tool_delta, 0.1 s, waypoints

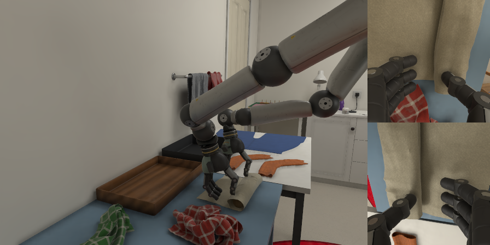R 225 404 991, 20 95 -26, -86 30 42, 36, tips 0 -28 145, 23 26 146, 0 26 146, -23 26 146. L 140 404 828, 32 95 -1, 86 -29 -42, 36, tips 0 28 145, 23 -26 146, 0 -26 146, -23 -26 146. Camera 448, 0 19 98, 100 0 0

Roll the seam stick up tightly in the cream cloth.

R500500500500500500501t500500500i500500500m500500500r500500500 L500500500499500501501t500500500i500500500m500500500r500500500
